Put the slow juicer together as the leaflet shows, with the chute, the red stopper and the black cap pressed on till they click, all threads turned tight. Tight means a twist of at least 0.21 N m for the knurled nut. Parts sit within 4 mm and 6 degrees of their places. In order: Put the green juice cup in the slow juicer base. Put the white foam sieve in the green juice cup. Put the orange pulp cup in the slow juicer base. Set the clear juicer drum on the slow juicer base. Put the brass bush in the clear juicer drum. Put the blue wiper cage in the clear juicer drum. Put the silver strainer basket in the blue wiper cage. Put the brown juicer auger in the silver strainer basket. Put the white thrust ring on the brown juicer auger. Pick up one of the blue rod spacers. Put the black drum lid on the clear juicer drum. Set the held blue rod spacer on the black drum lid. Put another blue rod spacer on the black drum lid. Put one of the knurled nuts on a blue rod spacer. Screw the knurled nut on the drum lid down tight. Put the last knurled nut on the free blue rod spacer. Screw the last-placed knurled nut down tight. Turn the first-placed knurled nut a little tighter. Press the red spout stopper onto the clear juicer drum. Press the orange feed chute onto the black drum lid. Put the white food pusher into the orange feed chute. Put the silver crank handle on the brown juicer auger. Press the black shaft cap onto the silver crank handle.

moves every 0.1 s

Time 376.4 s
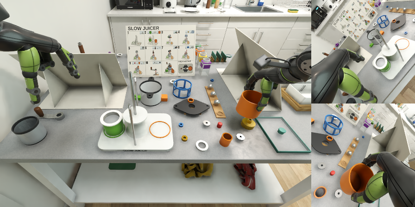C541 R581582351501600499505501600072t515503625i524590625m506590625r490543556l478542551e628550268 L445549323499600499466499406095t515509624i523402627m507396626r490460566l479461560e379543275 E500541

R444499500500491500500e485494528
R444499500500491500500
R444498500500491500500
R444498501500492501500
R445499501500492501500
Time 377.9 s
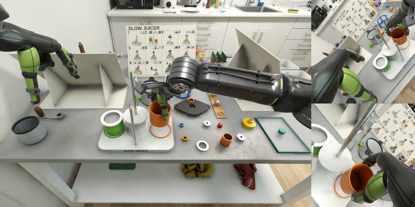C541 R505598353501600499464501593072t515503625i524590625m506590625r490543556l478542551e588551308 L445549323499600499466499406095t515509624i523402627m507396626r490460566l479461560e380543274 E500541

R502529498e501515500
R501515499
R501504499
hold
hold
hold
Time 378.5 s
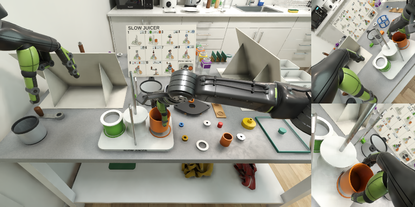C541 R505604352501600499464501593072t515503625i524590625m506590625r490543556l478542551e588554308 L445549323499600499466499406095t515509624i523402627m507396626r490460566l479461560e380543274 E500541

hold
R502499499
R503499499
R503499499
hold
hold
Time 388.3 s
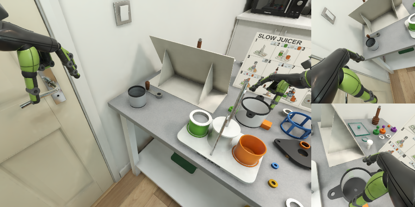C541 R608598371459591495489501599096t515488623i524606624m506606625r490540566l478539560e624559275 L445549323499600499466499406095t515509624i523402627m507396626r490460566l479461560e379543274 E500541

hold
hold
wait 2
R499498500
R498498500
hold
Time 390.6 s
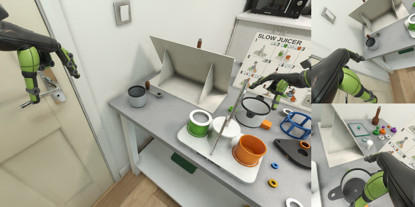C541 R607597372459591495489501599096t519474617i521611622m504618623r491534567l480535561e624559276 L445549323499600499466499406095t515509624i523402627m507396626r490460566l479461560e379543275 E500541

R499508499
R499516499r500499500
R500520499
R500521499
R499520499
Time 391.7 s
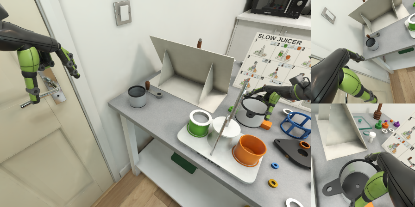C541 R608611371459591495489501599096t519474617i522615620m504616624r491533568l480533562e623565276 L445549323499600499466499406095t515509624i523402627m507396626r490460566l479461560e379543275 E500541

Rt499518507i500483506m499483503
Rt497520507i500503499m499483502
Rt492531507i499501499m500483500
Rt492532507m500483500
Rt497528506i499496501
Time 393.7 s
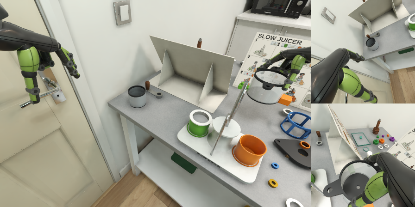C541 R605574369459591493485501599096t516484622i522610623m502603627r491533568l480533562e623550277 L445549323499600499466499406095t515509624i523402627m507396626r490460566l479461560e379543274 E500541

R473456476500489500500
R471459474500488500500
R470460474500487501500
R469461473500487501500
R468462473500487500500
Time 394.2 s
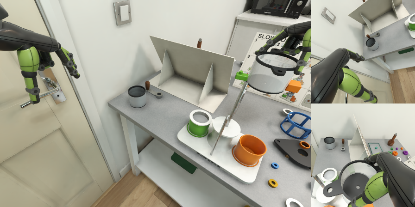C541 R589549355461591484463500593096t516484622i522610623m502603627r491533568l480533562e623544276 L445549323499600499466499406095t515509624i523402627m507396626r490460566l479461560e379543275 E500541

R468462473500487500500
R467464472499487500500e493485505
R464471469499486501500e495488503
R462481467500485501500e497494502
R461492466500484500500e498499503
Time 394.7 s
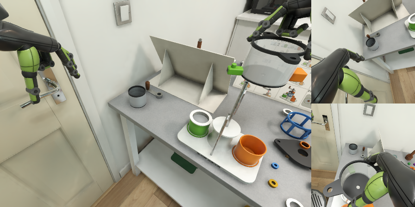C541 R570533339466591475440500580096t516485622i522610623m502603627r491533568l480533562e621538278 L445549323499600499466499406095t515509624i523402627m507396626r490460566l479461560e379543275 E500541

R462499467500484500500e499502502
R469502473499487501500
R478502480499491501500
R488501489500495501500
R496500496
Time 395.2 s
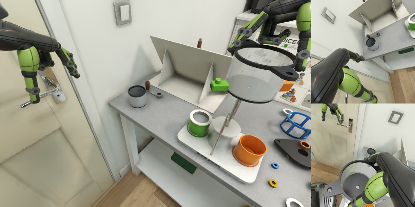C541 R556534326472591468425500566096t516485622i522609623m502603627r491533568l480533562e620539279 L445549323499600499466499406095t515509624i523402627m507396626r490460566l479461560e380543275 E500541

R500499499500500500500
hold
hold
B500500494
B500501483
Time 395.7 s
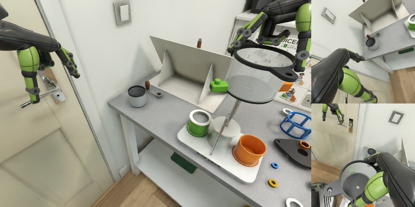C541 R556534326472591468425500566096t516485622i522609623m502603627r491533568l480533562e620539279 L445549323499600499466499406095t515509624i523402627m507396626r490460566l479461560e380543275 E500541

B500502469
B501502458
B501502448
B501502439
B501503432
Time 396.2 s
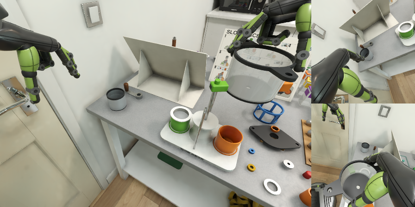C541 R556534327472591468425500566096t516485622i522609623m502603627r491533568l480533562e620539279 L445549323499600499466499406095t515509624i523402627m507396626r490460566l479461560e380543275 E500541

B501503427
B501504424
B501504423
B501503425
B501503429
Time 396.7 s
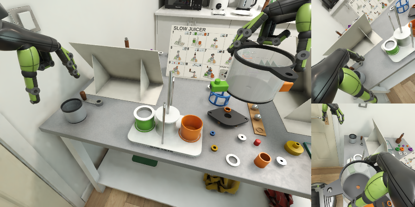C541 R556534326472591468425500566096t516485622i522609623m502603627r491533568l480533562e622539276 L445549323499600499466499406095t515509624i523402627m507396626r490460566l479461560e381543278 E500541

B501503434
B501503441
B501502450
B501502461
B500501473
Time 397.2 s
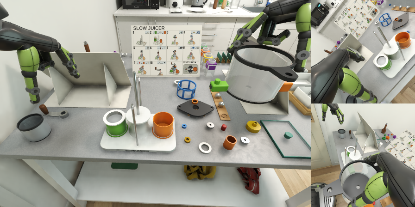C541 R556534326472591468425500566096t516485622i522609623m502603627r491533568l480533562e621539278 L445549323499600499466499406095t515509624i523402627m507396626r490460566l479461560e380543276 E500541

B500501486
hold
hold
hold
hold
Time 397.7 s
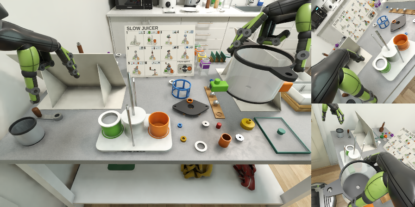C541 R556534327472591468425500566096t516485622i522610623m502604627r491533568l480533562e620539279 L445549323499600499466499406095t515509624i523402627m507396626r490460566l479461560e380543275 E500541

hold
R487499503
R472499508
R460499513
R454499516
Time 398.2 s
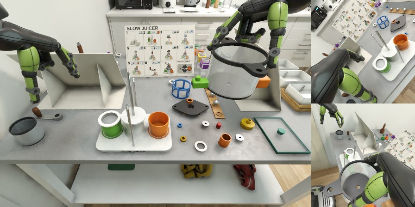C541 R543534331472591468425500566096t516485622i522610623m502604627r491533568l480533562e615537285 L445549323499600499466499406095t515509624i523402627m507396626r490460566l479461560e379543275 E500541

R451499516500501500500
R451499516500501501500e473490522
R452498515
R452499516
R452499516
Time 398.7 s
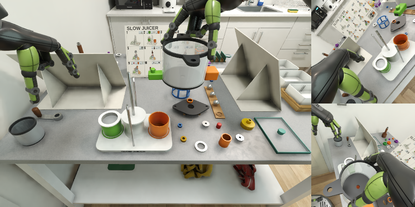C541 R516535340472590468425500566096t516485622i522610623m502604627r491533568l480533562e599532298 L445549323499600499466499406095t515509624i523402627m507396626r490460566l479461560e380543275 E500541

R452499516500501501500
R452499516e462490516
R452499516
R454498515501501500500
R457499514
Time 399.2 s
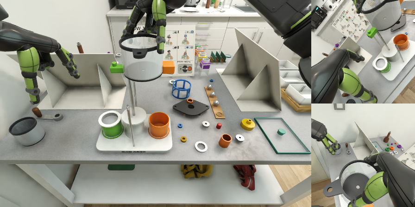C541 R490535349471590468426500567096t516485622i522610623m502604627r491533568l480533562e577528307 L445549323499600499466499406095t515509624i523402627m507396626r490460566l479461560e380543274 E500541

R465499511501501501500
R476499508
R489498504
hold
hold
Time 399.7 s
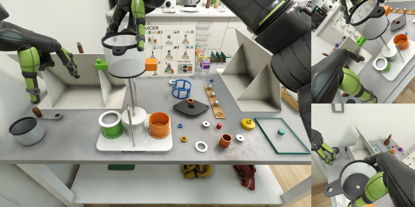C541 R481535353470590468426499568096t516485622i522610623m502604627r491533568l480533562e565527309 L445549323499600499466499406095t515509624i523402627m507396626r490460566l479461560e380543274 E500541

hold
hold
hold
R502499498
R503499498
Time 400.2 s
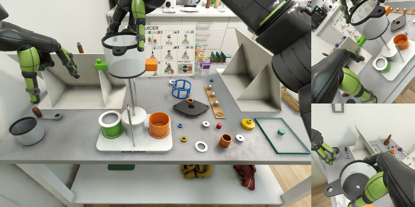C541 R481535353470590469426499568096t516485622i522610623m502604627r491533568l480533562e566527309 L445549323499600499466499406095t515509624i523402627m507396626r490460566l479461560e380543274 E500541

hold
hold
hold
R502502498
R502506497499500500500
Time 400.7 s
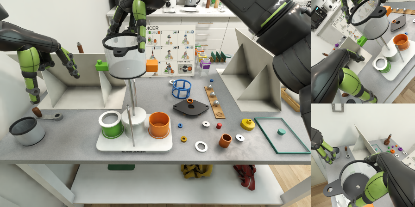C541 R482537353470590468426499568096t516485622i522610623m502604627r491533568l480533562e566527309 L445549323499600499466499406095t515509624i523402627m507396626r490460566l479461560e380543274 E500541

R502507498
R501506499
R501504499
R501504499
R502504499
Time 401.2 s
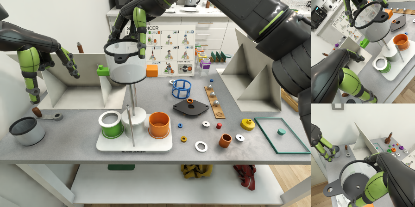C541 R482540352470590468426500568096t516485622i522610623m502604627r491533568l480533562e568530309 L445549323499600499466499406095t515509624i523402627m507396626r490460566l479461560e380543274 E500541

R502504498
hold
R501499499
hold
hold
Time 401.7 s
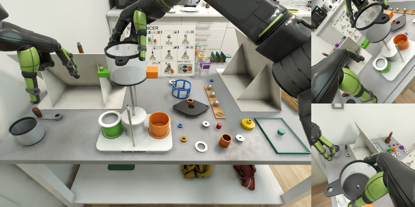C541 R482541352470590468426500568096t516485622i522610623m502604627r491533568l480533562e568531309 L445549323499600499466499406095t515509624i523402627m507396626r490460566l479461560e380543274 E500541

R501510498e506505499
R501521498500501501500e510510501
R502527499e510515502
R502526499e507515503
R501527499e507516502
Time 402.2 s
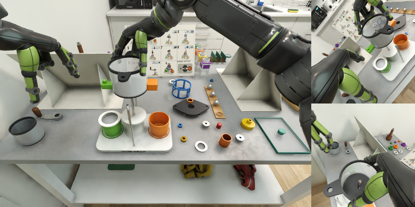C541 R482554352469590468427499568096t516485622i522610623m502604627r491533568l480533562e572536310 L445549323499600499466499406095t515509624i523402627m507396626r490460566l479461560e380543274 E500541

R501526499e506515502
R501527498e505515502
R501526498e505513501
R502524499
R502521499
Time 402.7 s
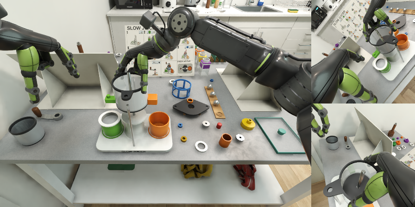C541 R482568352469590468427499568096t516485622i522610623m502604627r491533568l480533562e576543311 L445549323499600499466499406095t515509624i523402627m507396626r490460566l479461560e380543274 E500541

R501515499
R501508499
R501503499
hold
hold
hold
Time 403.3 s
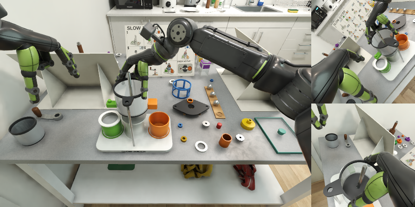C541 R482572352469590468427499568096t516485622i522610623m502604627r491533568l480533562e577546311 L445549323499600499466499406095t515509624i523402627m507396626r490460566l479461560e380543274 E500541

R501500499
R501503499
R501505499
R501505499
R501508499
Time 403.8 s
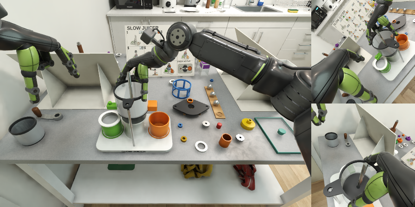C541 R482575352469590468427499568096t516485622i522610623m502604627r491533568l480533562e577548311 L445549323499600499466499406095t515509624i523402627m507396626r490460566l479461560e380543274 E500541

R501512499
R501515499
R501514499
R502510498
R502506499
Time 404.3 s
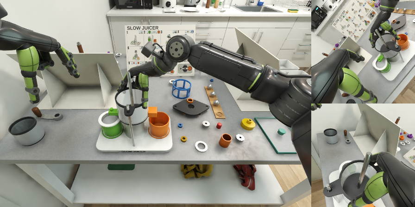C541 R482582352469590468427499568096t516485622i522610623m502604627r491533568l480533562e578552311 L445549323499600499466499406095t515509624i523402627m507396626r490460566l479461560e380543274 E500541

R501502499
hold
hold
hold
Rt503489495i501507496m500514497
